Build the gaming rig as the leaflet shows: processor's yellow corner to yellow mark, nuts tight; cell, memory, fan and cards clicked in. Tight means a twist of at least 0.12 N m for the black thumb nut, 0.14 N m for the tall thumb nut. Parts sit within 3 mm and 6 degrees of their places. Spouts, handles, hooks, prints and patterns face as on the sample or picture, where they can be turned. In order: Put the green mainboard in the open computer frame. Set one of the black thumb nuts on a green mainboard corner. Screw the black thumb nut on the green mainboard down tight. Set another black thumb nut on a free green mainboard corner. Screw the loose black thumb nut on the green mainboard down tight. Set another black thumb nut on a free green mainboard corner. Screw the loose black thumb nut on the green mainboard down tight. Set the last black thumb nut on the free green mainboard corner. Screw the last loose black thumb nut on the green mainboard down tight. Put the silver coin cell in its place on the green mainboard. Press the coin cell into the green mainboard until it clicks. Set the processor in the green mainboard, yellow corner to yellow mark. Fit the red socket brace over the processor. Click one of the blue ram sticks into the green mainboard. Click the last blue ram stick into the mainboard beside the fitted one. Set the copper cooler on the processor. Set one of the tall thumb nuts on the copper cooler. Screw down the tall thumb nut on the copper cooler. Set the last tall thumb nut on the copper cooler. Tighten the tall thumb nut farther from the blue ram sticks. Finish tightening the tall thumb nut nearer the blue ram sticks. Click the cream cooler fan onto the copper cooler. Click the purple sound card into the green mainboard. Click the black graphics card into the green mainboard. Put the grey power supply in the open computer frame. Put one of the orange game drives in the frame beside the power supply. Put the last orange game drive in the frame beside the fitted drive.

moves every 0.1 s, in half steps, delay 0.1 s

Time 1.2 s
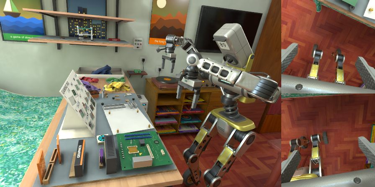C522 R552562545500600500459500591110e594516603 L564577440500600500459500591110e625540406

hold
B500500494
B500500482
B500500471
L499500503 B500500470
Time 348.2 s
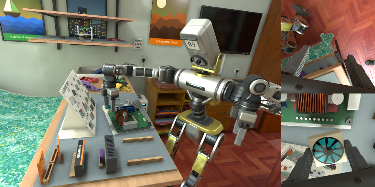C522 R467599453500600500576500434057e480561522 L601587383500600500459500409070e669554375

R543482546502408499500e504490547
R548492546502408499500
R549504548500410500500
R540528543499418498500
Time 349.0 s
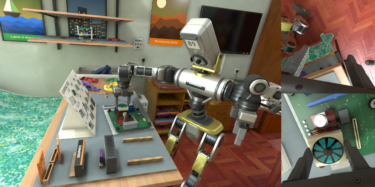C522 R482607468500600500593500537057e483564539 L601587383500600500459500409070e669554375

R500508500500494500500
hold
hold
R500500500
R499502498500502500500
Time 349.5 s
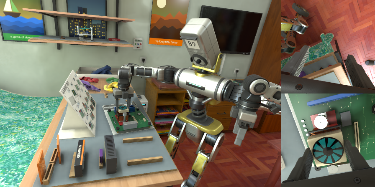C522 R482608468500600500592500540057e483565539 L601587383500600500459500409070e669554375

R499506498
R499510498
R500510500
R500510500
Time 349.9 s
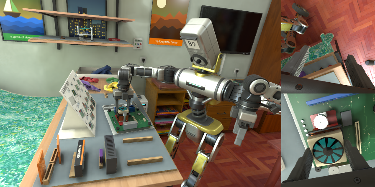C522 R481610468500600500592500539057e483565539 L601587383500600500459500409070e669554375

R500510500
R500510500
R500510500
hold
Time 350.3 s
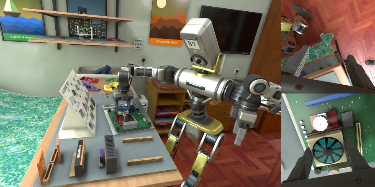C522 R481612468500600500592500539057e483566539 L601586383500600500459500409070e669554375

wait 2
R500510500
R500516500
R500522500
R500530500
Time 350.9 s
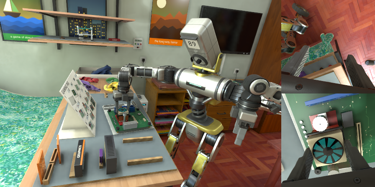C522 R481612468500600500592500539057e483566539 L601586383500600500459499409070e669554375

R500536500
R500538500
R500540500
R500538500
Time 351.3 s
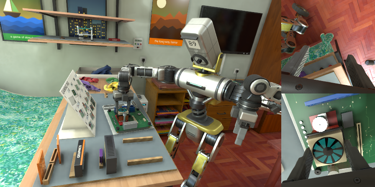C522 R481612468500600500592500539057e483566539 L602587383500600499459499409070e669554375

R500528500
R500518500
R500508500
R499502498
hold
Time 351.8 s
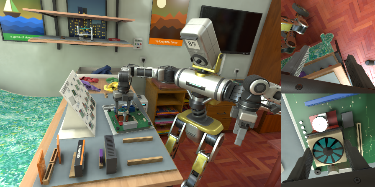C522 R481612468500600500592500539057e483566539 L601587383500600500459500409070e669554375

hold
R499500498
hold
R499500498500500500512
hold
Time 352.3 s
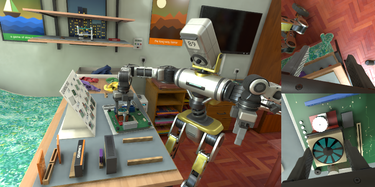C522 R481612468500600500592500539069e483566539 L601586383500600500459500409070e669554375

hold
hold
R501496502
R505470506
R512440516
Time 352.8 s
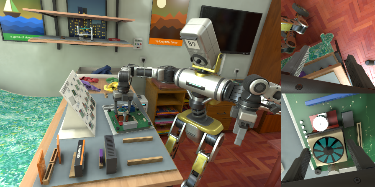C522 R482611468500600500592500539069e483565540 L601586383500600500459500409070e669554375

R529424544500498500500
R548424570500496500500
R556432584500496500500
R555442580502496499500
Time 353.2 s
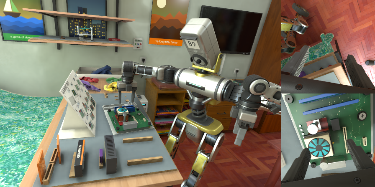C522 R489596479499600500591501540069e487561550 L601587383500600500459500409070e669554375

R545456565502496499500
R533468548
R517484527
R507494510
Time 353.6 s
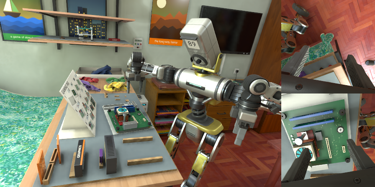C522 R498587491499600500591501542069e491559558 L601587383500600500459500409070e669554375

hold
hold
hold
B500500496
B500500489
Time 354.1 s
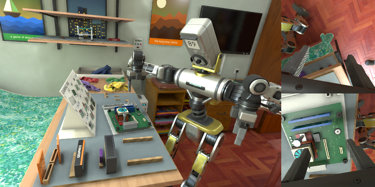C522 R498587492500600500591500542069e491559559 L601587383500600500459500409070e669554375

B500500480
B500500471
B500500463
L498500501 B500500456
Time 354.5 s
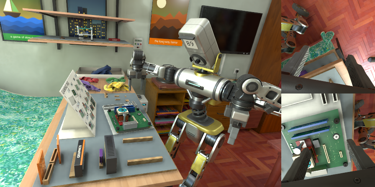C522 R499587501500600500594500535069e497559567 L592587384500600500452500412070e659554370

B500500450
R499500503 B500500443
B500500437
B500500431
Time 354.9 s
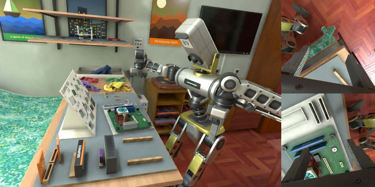C522 R502587518500600500598500518069e512559584 L575587387500600500438500422070e639554362

B500500427
L498500501 B500500423
B500500421
B500500418
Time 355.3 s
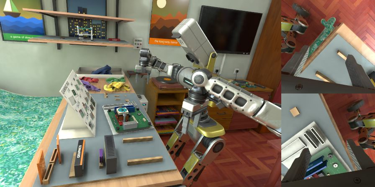C522 R512587540500600500600500496069e537559602 L552587396500600500422500438070e609554357

B500500417
B500500416
B500500417
B500500418
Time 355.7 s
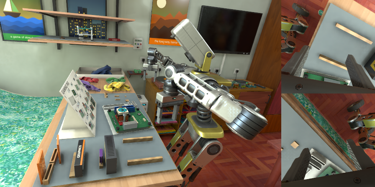C522 R530587563500600500595500468069e567559614 L529587413500600500408500462070e576554359

B500500420
B500500423
B500500427
B500500432
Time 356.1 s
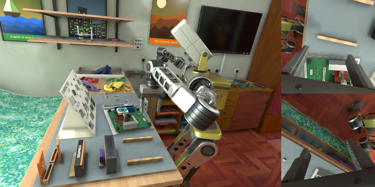C522 R546587576500600500586500450069e597559619 L515587429500600500402500481070e547554368

B500500437
B500500443
B500500449
L501500497 B500500456
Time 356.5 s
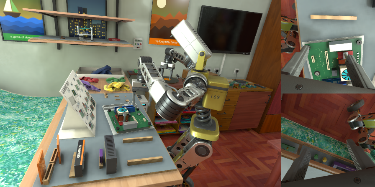C522 R562587584500600500576500435069e620559618 L507587445500600500400500499070e527554380

B500500464
R499500498 B500500472
B500500480
B500500488
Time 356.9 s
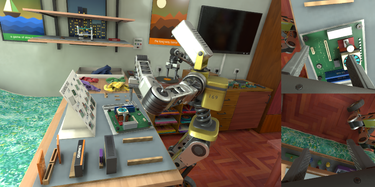C522 R571587587500600500570500429069e632559616 L503586454500600500400500508070e518554387

L499500498
hold
hold
R498500501
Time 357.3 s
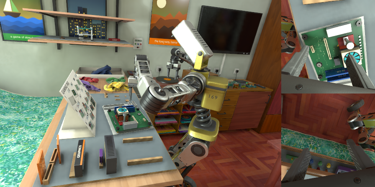C522 R572587587500600500570500428069e632559615 L503586454500600500400500508070e518554387

hold
hold
L486508475499486498500
L473518446501470497500
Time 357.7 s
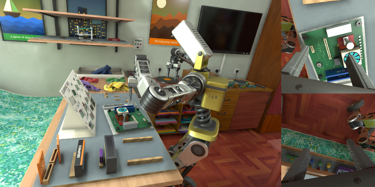C522 R572587588500600500570500428069e632559615 L502587452500600500400500505070e519555386

L460526422502452495500
L454528409501436493503
L453530407498426492500
L454530409496420491500
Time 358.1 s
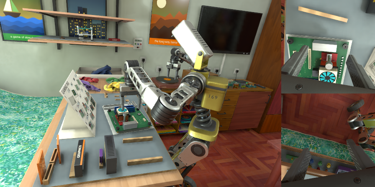C522 R572587587500600500570500428069e632559615 L493593434505600502408505462073e530561378

L453528412495418489500
L454528414495416489500
L455528413493416490500
L454528411491416489500
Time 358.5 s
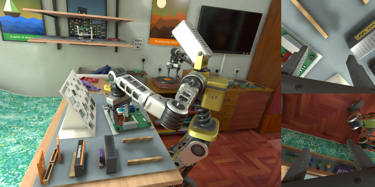C522 R572587587500600500570500428069e632559615 L483599415512599504448509415073e535562376

L453530412489420490500
L451530413489424490500
L454532414489432490500
L458536423490442492500
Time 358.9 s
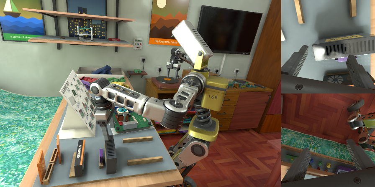C522 R572587587500600500570500428069e632559615 L473606396519598505503504400073e532562377

L469542446491460495500
L481542469495476498500
L491526489497488499500
hold
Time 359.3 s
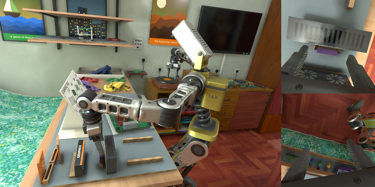C522 R572587587500600500570500428069e632559615 L469613388521598505524500403073e529561379

hold
hold
L500500500
hold
L500516500
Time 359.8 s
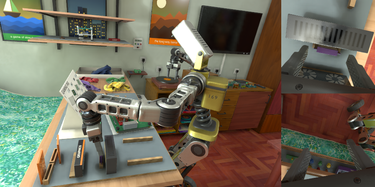C522 R572587587500600500570500428069e632559615 L469613388520598505524500403073e529561379

L501544502501500502500
L501560502
L502556499
L500538500
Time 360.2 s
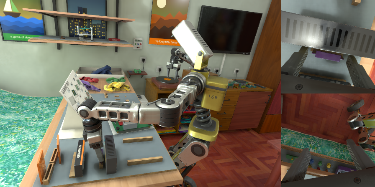C522 R572587587500600500570500428069e632559615 L469624388520598505524500403073e529562379

L500518500
hold
hold
L500500500500500500460
L500500500500500500460
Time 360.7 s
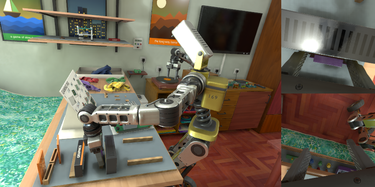C522 R572587587500600500570500428069e632559615 L469626388520598505524500403073e529562379

L500500500500500500460
L500500500500500500490
L500500500500500500490
L500500500500500500490
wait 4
L500468500
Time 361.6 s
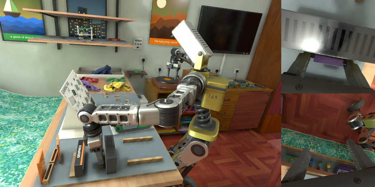C522 R572587587500600500570500428069e632559615 L469626388520598505524500403059e529562379

L499436503
L496410515
L491402533
L478420567499498498500
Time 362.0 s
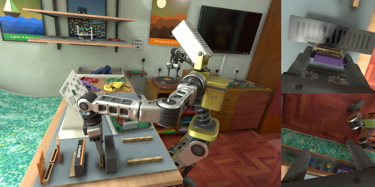C522 R572587587500600500570500428069e632559615 L468609391519598505525500403059e529561379

L472448601499496498500
L484468622500496500500
L505476625502496499500
L533480619502494499500
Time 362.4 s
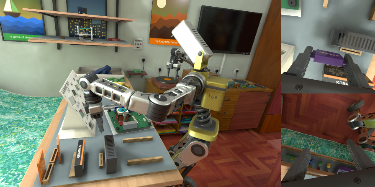C522 R572587587500600500570500428069e632559616 L465600415520598505527500404059e520560385

L553482614502494499500
L569484607502494499500
L581486599502494499500e501492502
L589488593501494497500e501492502
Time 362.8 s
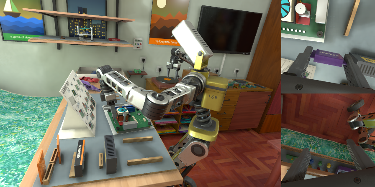C522 R572587587500600500570500428069e632558615 L479597438519598506531500405059e519559386

L594490589501494497500e495494504
L597496587501494497500e489494509
L597504585502494499500
L596520584
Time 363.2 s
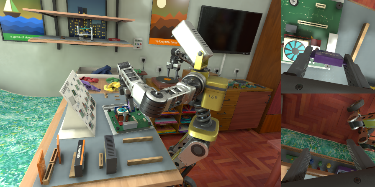C522 R572587587500600500570500428069e632559615 L499596457519598507535500407059e516558388

L591538579501496497500
L573560563501496497500
L552574546503496497500
L530572526
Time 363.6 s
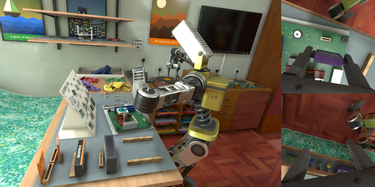C522 R572587587500600500570500428069e632559616 L514607470520598508538499407059e510559395

L513558509
L503534503
hold
hold
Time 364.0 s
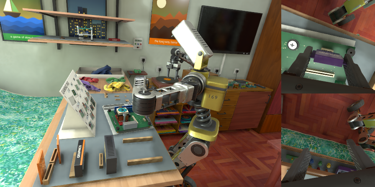C522 R572587587500600500570500428069e632559615 L516615472520598509538500408059e509561395

hold
L499502498499500503500
L499504498
L499506498
L498508501
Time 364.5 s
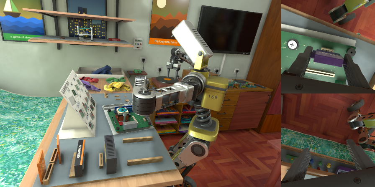C522 R572587587500600500570500428069e632559615 L516616472519598508538500408059e509562395

L498510501
L500512500
L500512500
L500510500
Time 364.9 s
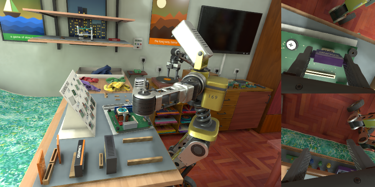C522 R572587587500600500570500428069e632559615 L516618472519598508538500408059e509562395

L500510500
L500514500
L500514500
L500500500
